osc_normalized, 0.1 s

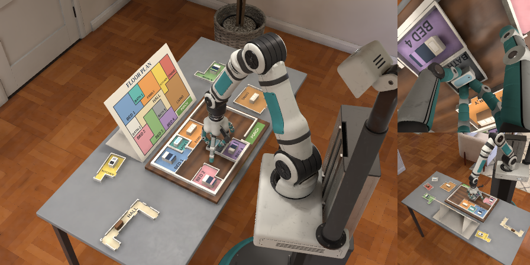R 351 -295 49, -2 0 -100, 94 -35 -2, 21, tips 0 -20 147, 89 -29 145, 10 15 145, -10 15 147, -89 -29 145. Base. Camera 214 949 1505, 11 -66 -75, -99 -17 0

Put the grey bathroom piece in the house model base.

[-0.001, -0.002, 0.026, 0.000, 0.000, 0.000, 0.64, 0.000, 0.000, 0.000, 0.007, -0.003, -0.003, 0.000, 0.000, 0.000, 0.000, 0.000, 0.000, -0.007, 0.000, -0.003, 0.000, 0.000, 0.000]
